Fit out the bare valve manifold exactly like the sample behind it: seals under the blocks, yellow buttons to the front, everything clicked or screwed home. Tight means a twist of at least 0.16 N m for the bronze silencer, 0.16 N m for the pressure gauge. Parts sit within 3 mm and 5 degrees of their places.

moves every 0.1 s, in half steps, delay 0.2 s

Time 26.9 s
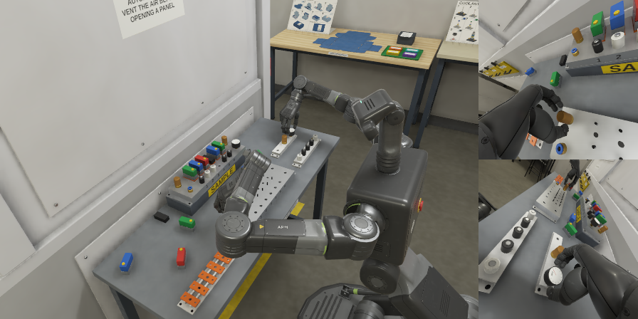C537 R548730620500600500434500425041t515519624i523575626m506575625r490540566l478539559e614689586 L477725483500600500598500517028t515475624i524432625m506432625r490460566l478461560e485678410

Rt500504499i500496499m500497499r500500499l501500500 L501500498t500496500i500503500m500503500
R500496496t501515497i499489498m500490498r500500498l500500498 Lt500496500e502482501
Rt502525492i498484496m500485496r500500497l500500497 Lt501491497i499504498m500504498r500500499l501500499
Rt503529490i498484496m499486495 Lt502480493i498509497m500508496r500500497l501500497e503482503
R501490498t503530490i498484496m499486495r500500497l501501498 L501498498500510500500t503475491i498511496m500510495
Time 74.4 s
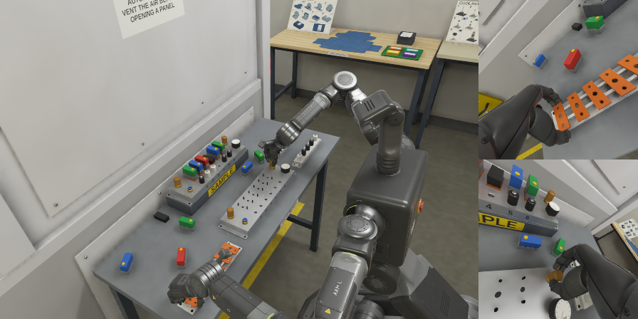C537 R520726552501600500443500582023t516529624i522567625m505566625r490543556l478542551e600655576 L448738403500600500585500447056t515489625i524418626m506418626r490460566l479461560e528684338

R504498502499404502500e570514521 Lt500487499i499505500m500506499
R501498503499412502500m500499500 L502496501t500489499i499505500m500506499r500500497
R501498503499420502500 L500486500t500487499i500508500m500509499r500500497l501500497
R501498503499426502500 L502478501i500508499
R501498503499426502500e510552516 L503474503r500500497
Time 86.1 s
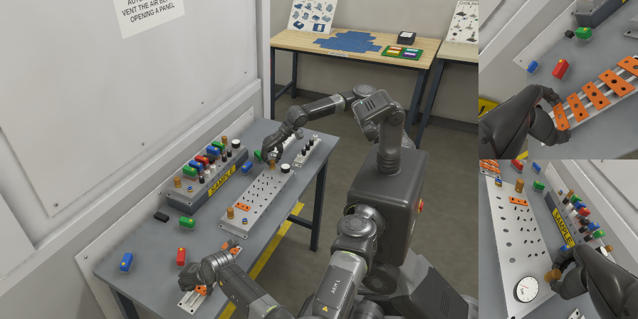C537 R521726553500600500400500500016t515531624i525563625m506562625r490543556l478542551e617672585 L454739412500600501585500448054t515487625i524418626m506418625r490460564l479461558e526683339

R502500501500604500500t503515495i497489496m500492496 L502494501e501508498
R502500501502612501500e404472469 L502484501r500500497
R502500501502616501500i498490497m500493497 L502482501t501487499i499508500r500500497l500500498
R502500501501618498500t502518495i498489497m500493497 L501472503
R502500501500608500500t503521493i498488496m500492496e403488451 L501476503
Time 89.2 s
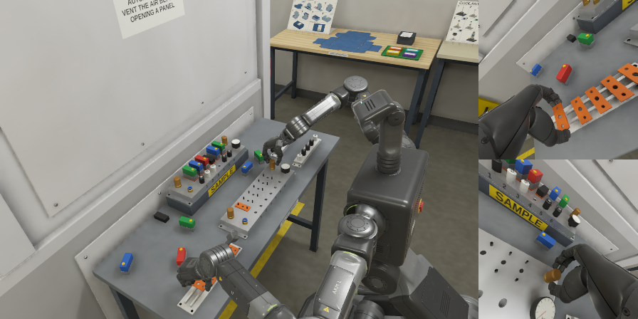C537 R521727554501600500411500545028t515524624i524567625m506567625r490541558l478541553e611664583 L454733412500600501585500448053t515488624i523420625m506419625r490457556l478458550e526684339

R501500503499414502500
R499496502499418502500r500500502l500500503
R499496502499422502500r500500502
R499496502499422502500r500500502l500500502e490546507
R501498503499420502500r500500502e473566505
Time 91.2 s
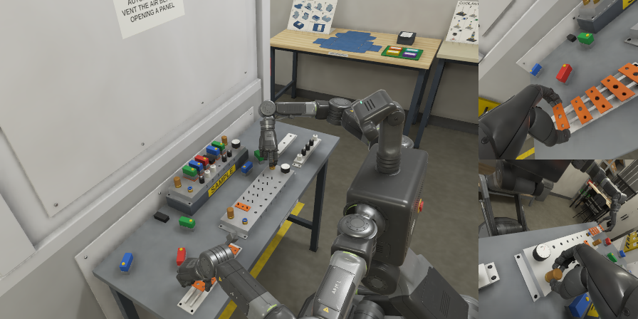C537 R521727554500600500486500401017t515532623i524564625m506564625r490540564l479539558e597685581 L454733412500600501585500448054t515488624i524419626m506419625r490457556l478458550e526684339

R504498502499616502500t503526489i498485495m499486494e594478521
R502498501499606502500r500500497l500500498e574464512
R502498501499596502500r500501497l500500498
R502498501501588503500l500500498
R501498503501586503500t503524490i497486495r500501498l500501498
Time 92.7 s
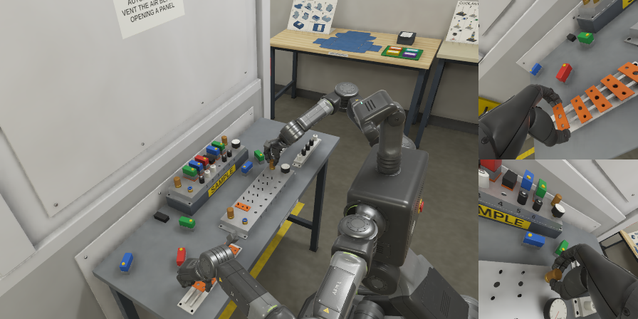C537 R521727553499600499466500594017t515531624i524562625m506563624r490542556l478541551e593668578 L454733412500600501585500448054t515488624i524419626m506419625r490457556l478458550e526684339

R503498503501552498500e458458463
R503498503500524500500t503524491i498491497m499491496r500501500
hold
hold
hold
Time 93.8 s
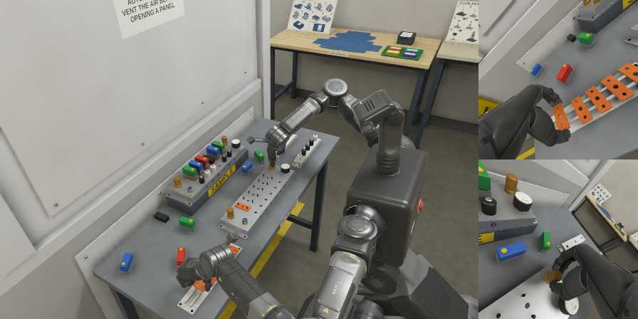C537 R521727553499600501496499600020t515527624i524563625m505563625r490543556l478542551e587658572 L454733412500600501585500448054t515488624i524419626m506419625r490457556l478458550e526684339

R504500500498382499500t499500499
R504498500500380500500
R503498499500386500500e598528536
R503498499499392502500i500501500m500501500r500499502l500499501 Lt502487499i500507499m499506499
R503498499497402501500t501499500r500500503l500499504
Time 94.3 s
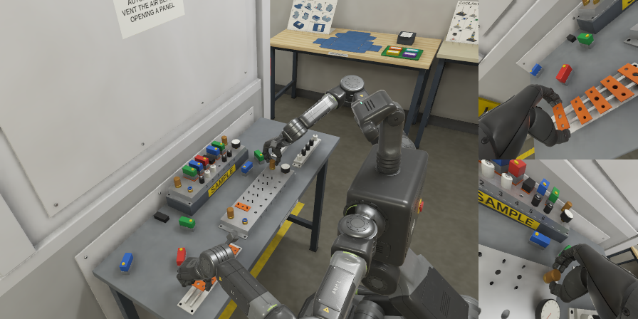C537 R521727554501600501419500558025t514526623i524566625m506566625r490543556l478542551e609663582 L454733412500600501585500448054t515488624i524419626m506419625r490457556l478458550e526684339

R502498501497412501500t501499501r500500503
R499498502499418502500r500500503l501499503
R499498502498420504500l501500501
R500496500497420503500l501500501e497544507
R502496501497420501500r500499501e481564507
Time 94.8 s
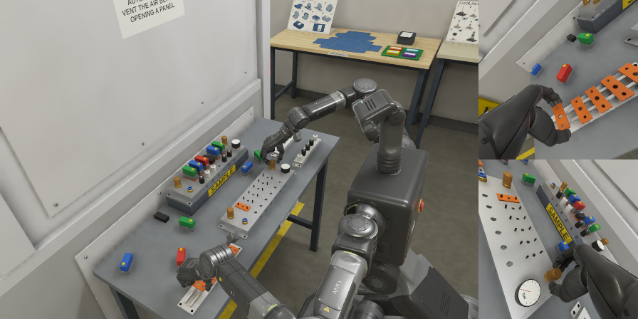C537 R521727554501600501401501483027t515525624i524567625m506567625r490542560l478540555e618669585 L454733412500600501585500448053t516488624i524419625m505419625r490457556l478458550e526684339

R502498501500412500500l500499501e462574502
R501500503500396500500i500501501m501501501r500500502l500500502
R501500503500386500500r500500502
R500500500500382500500r500499504l501499503
R500498500500394500500t500505500i499494500m500495500 Lt500487499
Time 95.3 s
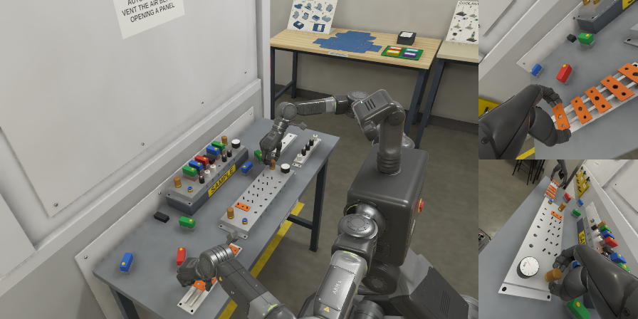C537 R521727554500600500443500418028t515525624i524568625m506568625r490542562l478540557e606683584 L454733412500600501585500448053t516488624i524419625m505419625r490457556l478458550e526684339

R500498500500414500500
R502498501502446501500m500495500e450494479
R504498502502476501500i500497499m500498499
Rt501513496i499492497m500494497r500500499l500501498
R505498504501502498500t502523492i498487496m499489495r500500497l501500497
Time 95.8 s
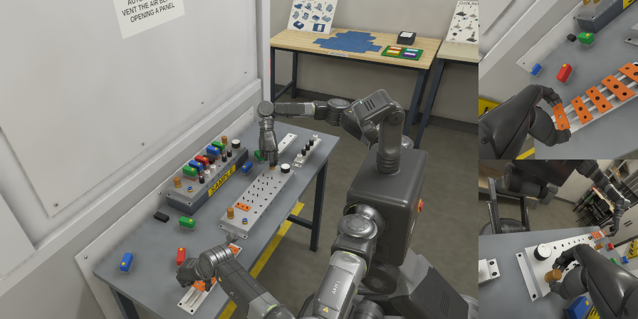C537 R521727553499600500512500401020t515529624i524565626m506564626r490540565l479539559e590684579 L454733412500600501585500448054t516488625i524420625m505419625r490457556l478458550e526684339

R504498502501520498500t503526489i498485495m499487494l501500497
R504498502500542500500t503525490i498485495m499486494r500500497l501500497
R504498502502572501500t504526490i498484495m500486494r500500497e567498526
R504498502502598501500t503523492i497486495m500487495l500500498
R504498502500612500500t504524491i497485495r500500497l500500498e595486528
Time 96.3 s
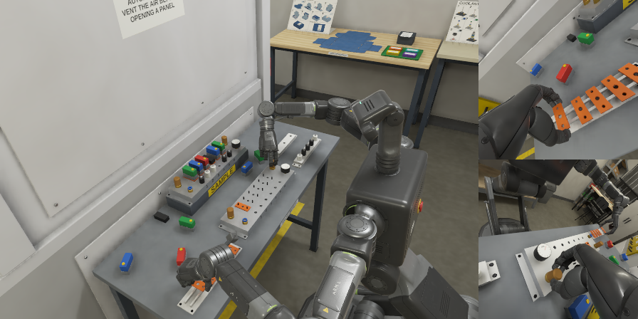C537 R521727554500600500494500400016t514532623i524563625m505563625r490540562l479539556e597685582 L454733412500600501585500448054t516488625i524420625m505419625r490457556l478458550e526684339

R504498502499614502500t503521492i497487495m500489495l500501498
R504498502499608502500t503516495i498489497m500491497r500501497l500501498e576464513
R504498502499596502500t503514495i498490497m500492497l500501498
R504498502499588502500t502513496i498491497m500493497r500501498
R502498501499586502500t502512496r500501499l500501499
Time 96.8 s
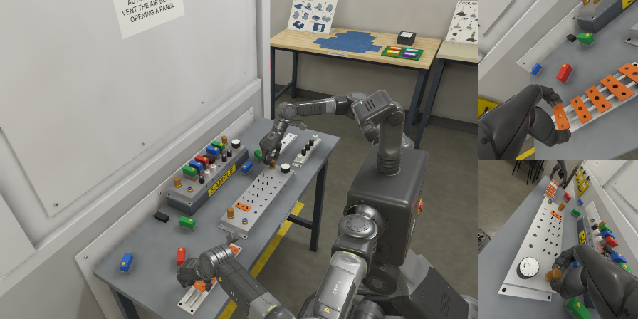C537 R521727553501600500417501445017t515532624i524564626m506563625r490541558l479540553e616679586 L454733412500600501585500448054t516488625i524420625m505419625r490457556l478458550e526684339

R501498503501586503500t502513496i498490497e502466496 Lt499487498m501505499
R501498503502584501500t502518494i498488496m500491496r499501499l500501499
R502498501500590500500t502521493i498487496m500490496r499501499
R501498503500600500500t502522492i497486496m500489496e442476487
R501498503500606500500r500501499 Lt501488499i499506500
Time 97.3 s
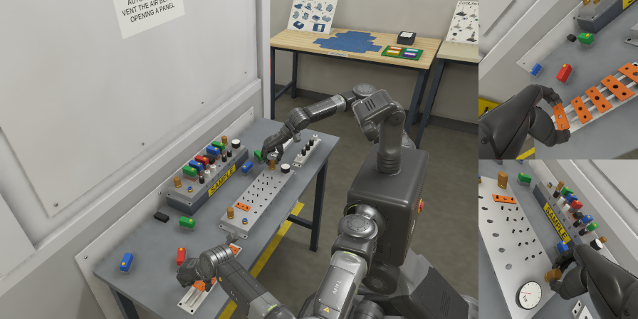C537 R521727553500600500401500515017t516531624i524563625m506562625r490542556l478541551e615672585 L454733412500600501585500448053t514488624i524420625m506419625r490457556l478458550e526684339

R501498503500612500500m500490496 Lt502488499
R501500503500618500500t501521493i498487496m500492497r500501500e396482463 Lt502489499m499505499
R501500503500620500500t501518494i498489496m500493497
R501500503500608500500t500516495i498491497m500495498e408476451
R501500503501584498500t501514496i498493498m500496499e430456450
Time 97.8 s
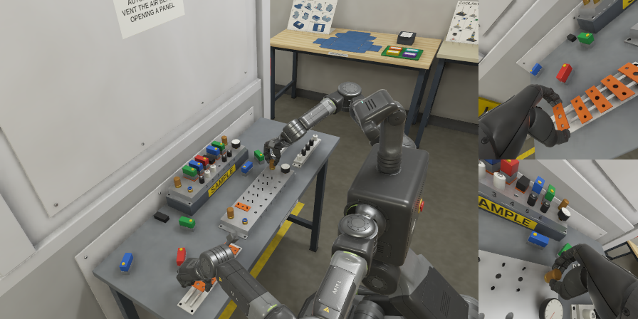C537 R521727553499600500455500589016t516531624i524562626m506561625r490543556l478541551e593668578 L454733412500600501585500448054t515488624i524419626m506419625r490457556l478458550e526684339

R503498503501556498500t501512496i499494498m500497498e458458463 Lt501487499
hold
R503500503498508499500m500497498
Rt503517495i499493498m500496498
Rt504523493i498491497m500493498
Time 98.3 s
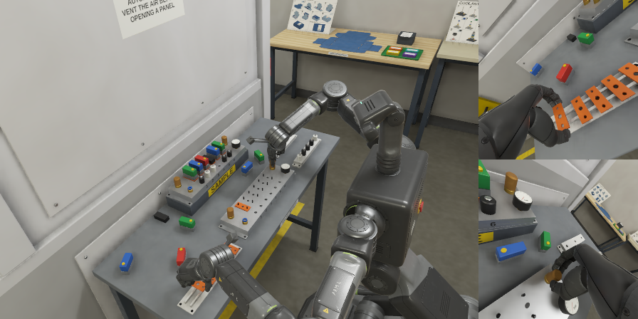C537 R521727553500600501506499600018t514529624i524561625m506562624r490543556l478541551e583662571 L454733412500600501585500448054t515488624i524419626m506419625r490457556l478458550e526684339

Rt503518495i498493498m500495498
Rt501505499i499498499m500498499 Lt501487499i500507499m500506499
R503498503498496499500t500499500i500501500m500501500
R501498503498474499500t500498500i500501500m500502500
R500498500498446499500t500498500i500502500m500503500e537490519
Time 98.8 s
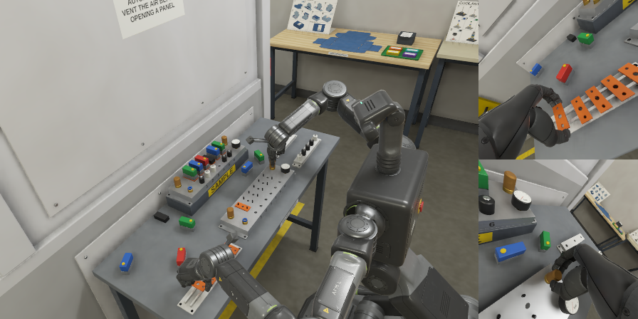C537 R521727553500600501507499600018t514528624i524562625m506562625r490543556l478541551e583662571 L454733412500600501585500448053t515488624i524419626m506419625r490457556l478458550e526684339

R501500498499414502500t500498500i500503500m500503500
R503500499499396502500m500503500
R505500498500386500500t500498499e598512545
R505498498500384500500t500500499i500503500m500502500r500498502l500499502 Lt501488499m500505499
R505498498498386499500t501501500r500497504l500499503
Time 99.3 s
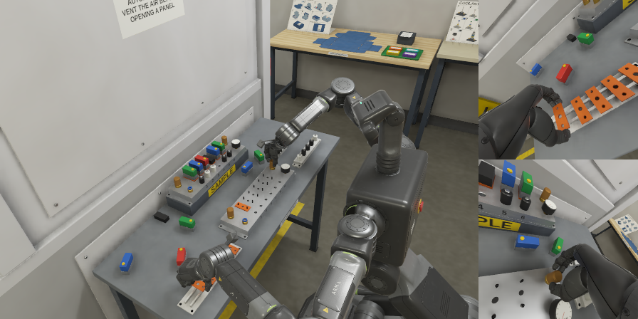C537 R521727553500600500447500585026t514525624i524565625m506566625r490543556l478541551e599662579 L454733412500600501585500448053t515488624i524420625m506419625r490457556l478458550e526684339

R505498498497390501500m500502501r500498507l501498506e584518523 Le502500501
R504496502499400502500i500501500l500500504
R502496501498412504500r500500503l501500502
R502498501497418501500r500500502l500500502
R502498501497418501500r500500502
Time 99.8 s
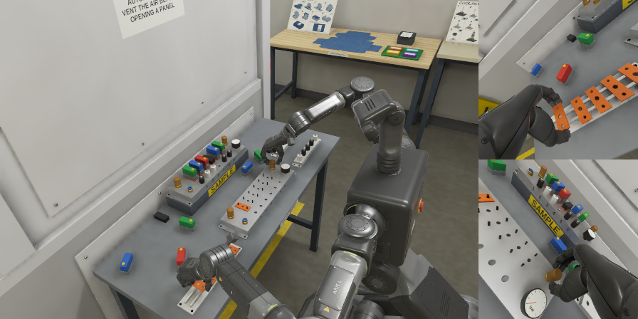C537 R521727553501600501400501509027t515526624i524568625m506568625r490541563l478540556e617667584 L454733412500600501585500448054t515488624i524420625m506419625r490457556l478458550e526684339

R501498503499420502500r500500502e492548507
R501498503499418502500r500500502l501500502e477570507
R503500503500406500500e462576502
R503498503500394500500
R504500502500388500500
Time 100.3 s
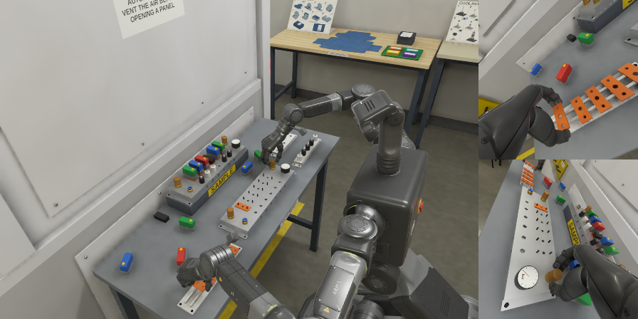C537 R521727553500600500419500442028t515526624i524568625m506568626r490540565l478539559e614680586 L454733412500600501585500448054t515488624i524420625m506419625r490457556l478458550e526684339

R502498501500390500500t500503500i500497500m500496500
R502498501500408500500t500508500i500492500m501499499
R502498501500430500500t501503500i500499500m500498499
R504498502500462500500t501510497i499497498m500494497r500500498l500500499
Rt502519493i498492497m499489496r500500497l500500497
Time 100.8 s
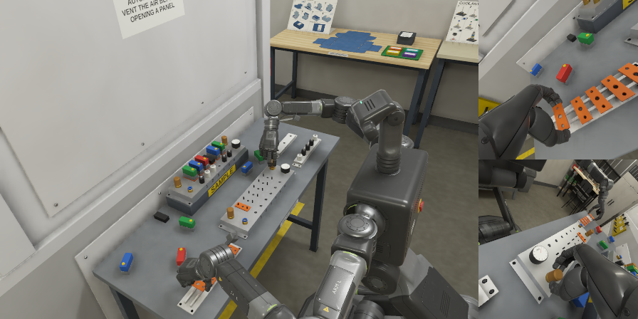C537 R521727554500600500493500400021t515530624i524564626m506567625r490541566l479540559e595685581 L454733412500600501585500448054t515488624i524420625m506419625r490457556l478458550e526684339

Rt502522492i499490497m500489496
R502498501503508499500t501515495i499493498m500491497r500500497e504490502
R502498501503530499500t501517494i499493498m500489496r500500497l501501498
R502498501500556500500l501501498
R502498501499584502500i499493498r500500497l501501498
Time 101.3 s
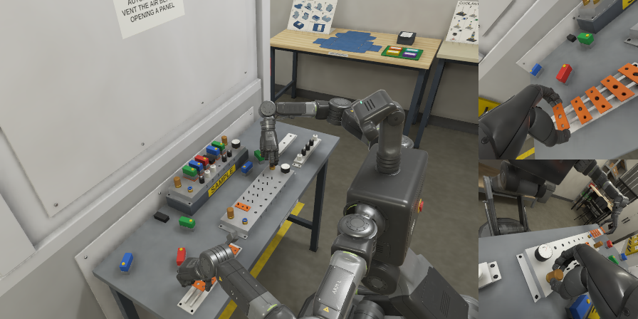C537 R522727554500600500500500400017t516532623i523562624m506566624r490540562l479540556e595684581 L454733412500600501585500448054t515488624i524420625m506419625r490457556l478458550e526684339

R502498501499600502500t501520493i499491498m500487496l500500498e589488526
R502498501499606502500t501523491i498490497m500486495r500501497l500500498
R500498500500604500500t502525490i498488496m499484494l500500498e569466512
R499498502500596500500r500501498l500501498
R499498502501590503500r500501498
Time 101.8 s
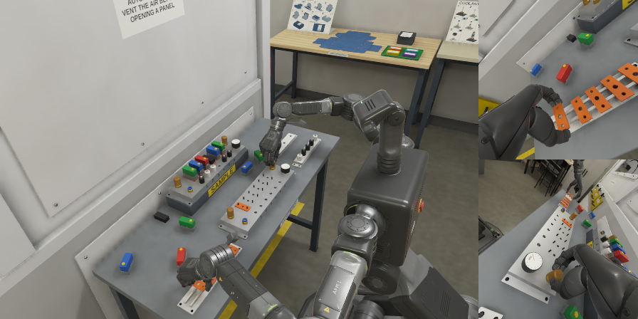C537 R522727553500600500430500428016t516533623i524562625m507565625r490541558l479541553e614681586 L454733412500600501585500448054t515488624i524420625m506419625r490457556l478458550e526684339

R499500502501586503500i498489496e520472500
R500498504499586502500e502468496
R500498504500586500500t500525489m500486494r499501499 Lt502488499i499506499
R500500504500588500500e467474491
R499500506500596500500
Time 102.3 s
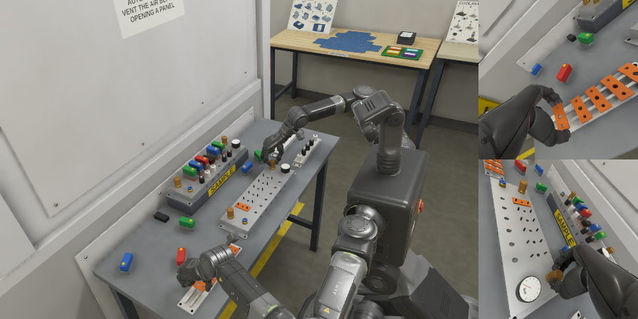C537 R521727552500600500400500497015t517533623i524562624m505564625r490542556l478542551e617674586 L454733412500600501585500448054t515488624i524420625m506419625r490457556l478458550e526685339

R499500506500604500500
R499500506501610498500e409476474 Lt501487499i499507500
R499500506501614498500 Lt501486499
R501498507501616498500e397482457 Lm500506500
R501500507501610498500e403482451 Lm500506499
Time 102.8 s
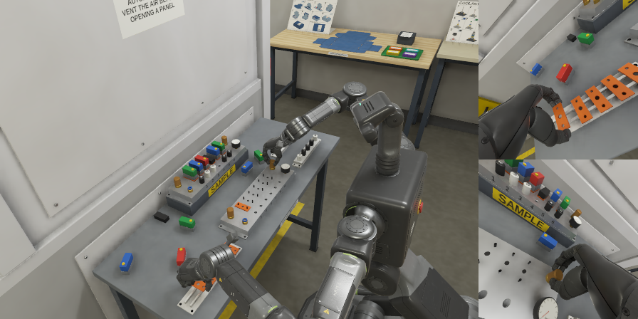C537 R521727552499600499433500574016t517532623i524561624m505564625r489543556l478542551e599668581 L454733412500600501585500448054t516488624i524419625m506419625r490457556l478458550e526684339

R504500506501594498500e423470452
R506498507501570498500t502527489i499492497e447460458
R508498506501538498500e472468474 Lt500487498
Rt507528489i498494498
R506498505499504497500
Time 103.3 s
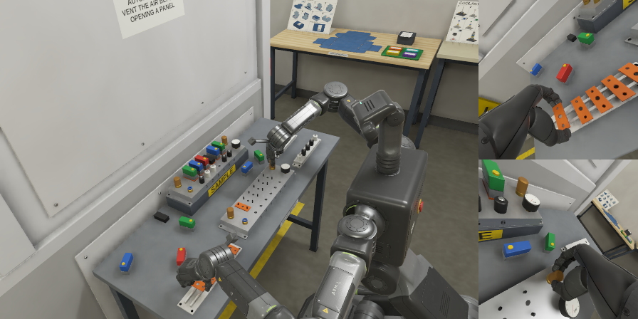C537 R520727553498600500504500600015t510531623i524559624m506564625r489543556l478542551e583661571 L454733412500600501585500448053t516487625i524419626m506419625r490457556l478458550e526684339

Rt509528489
hold
Rt509526491i499494498m500487495 Lt500488499m500505499
R509498504t504512497i499497499m500494498
R511498505t499500500i500501500m499500500
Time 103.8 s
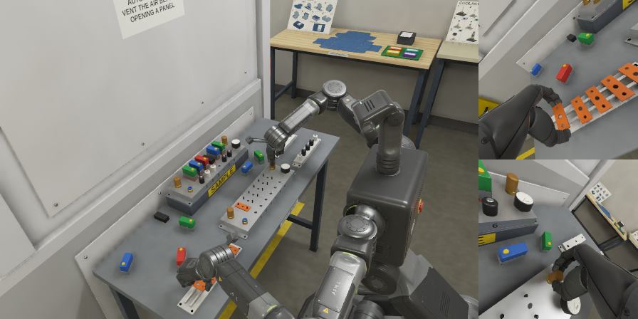C537 R520727553499600500506500600016t510531623i523559624m506564625r489543556l478542551e583661570 L454733412500600501585500448053t516488624i524419626m506419625r490457556l478458550e526684339

Rt499499500m500501500
R508500502499502497500t499500499i500501500m500503500
R506500501t499500499i500502500m500504500
Rt499500499i500503500m500504500
R503498499500476500500i500503500m500501500
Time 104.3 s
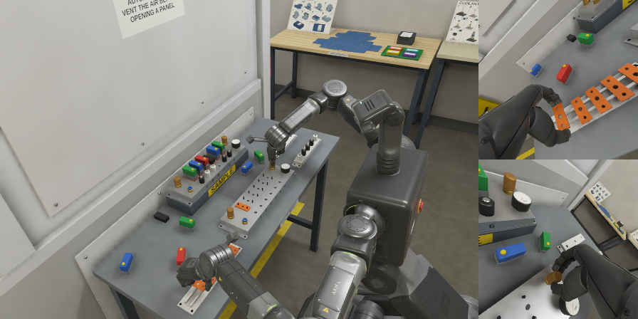C537 R521727554499600500507500600022t511527624i523561624m506565625r489543556l478542551e583661571 L454733412500600501585500447054t516488624i524419626m506419625r490457556l478458550e526684339

R501498498500442500500i500501500
R501498498500410500500e566494534
R503500499500394500500t505500501i500503501m501500500r500498505l500498504
R504498500500394500500t505505501i500499501m501495500r501498510l501497509
R504498500500404500500t505510501m501491501l501498508e583514534
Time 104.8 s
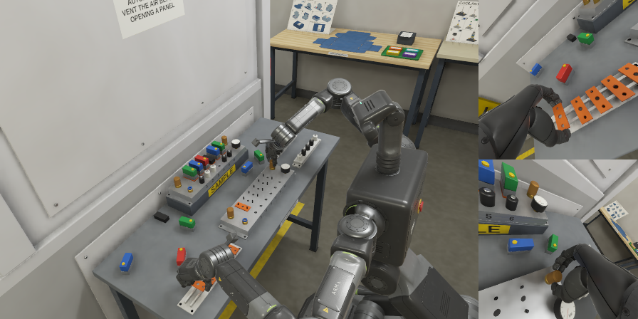C537 R520727553500600500464500593024t510526623i523564624m506567625r489543556l478542551e595661577 L454733412500600501585500448054t516488624i524419626m506419625r490457556l478458550e526684339

R504498500499436502500t502507500i500496500m500496500
R502496501499470502500t500498500i500496500m499500500 Lt499488499i500506499
Rt499509497i499496499m499496498l500500499
R500498500500502500500t500521493i498490497m500490496r500500497l500500498
Rt501524492m500489496l501500497
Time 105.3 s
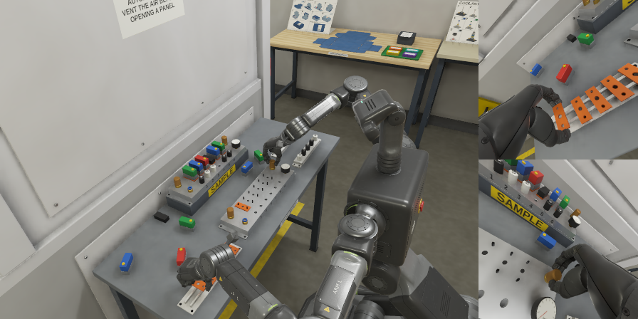C537 R521727553500600500419500559021t516528625i524563626m506563625r490541566l479539560e607663581 L454733412500600501585500448054t515488624i524420625m506419625r490457556l478458550e526684339

Ri499491497m500490496
Ri499490497r500500497l501501497
R502498501500502500500
R502498501499510502500r499500497l500500498 Lt502488499i500506500
R502498501499522502500r499500497l500500498
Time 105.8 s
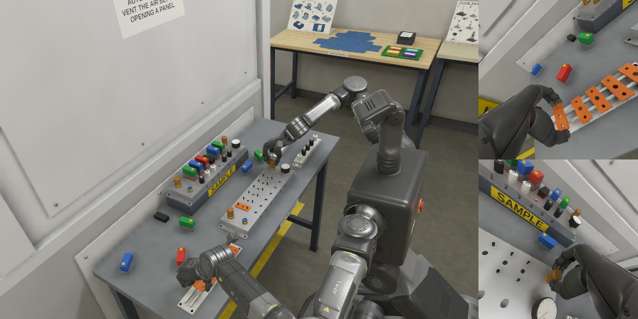C537 R521727553500600501420500560017t515530624i524562625m506562625r491541562l479540556e606663581 L454733412500600501585500448054t514488624i524420625m506419625r490457556l478458550e526684339

R501498503500536500500
R501498503498546499500m499489495r500501497l500501498
R501498503498552499500t504525491i498490496m499488494l500501498
R501498503500554500500t507528490i498489496m499486494e449490477
R501498503500556500500t509530488i498488495m500485493r500501499l500501499
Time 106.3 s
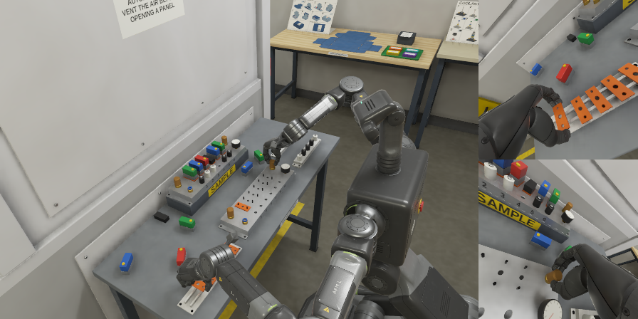C537 R521727553499600500439500579017t511530624i524561625m506563625r490541558l479540553e599662579 L454733412500600501585500448054t515488624i524420625m506419625r490457556l478458550e526684339

R501498503500556500500t511531487l500501499
R501498503500556500500i497489496m499484493r500501499
R501498503501554498500t514530488r500501499e454498477
R503498503501550498500
R503498503500542500500t517530487
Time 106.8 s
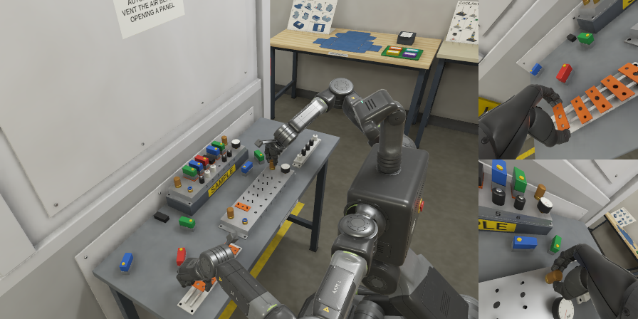C537 R520727553499600500482500598014t506532623i525559624m507563625r490542556l478542551e587661573 L454733412500600501585500448054t515488624i524420625m506419625r490457556l478458550e526683339

R503498503500526500500t519531487
R503498503500512500500
hold
Rt519531487i497487495m499486493
hold
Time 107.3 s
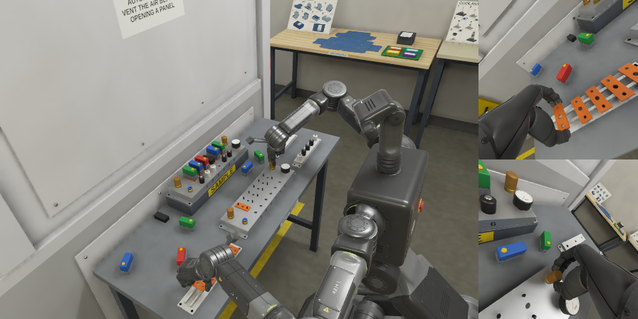C537 R521727553500600500506500600014t508531624i524560625m506560625r490543556l478542551e583662571 L454733412500600501585500448054t515488624i524420625m506419625r490457556l478458550e526684339

Rt513521493i498491497m500492496
R499498502500502500500t503505499i499498499m501499499
R501498503t500499500i500501500m501501500
Rt500499500i500501500m500502500
R502498501t501499500i500502500m500502500
Rt501499500i500503500m500503500
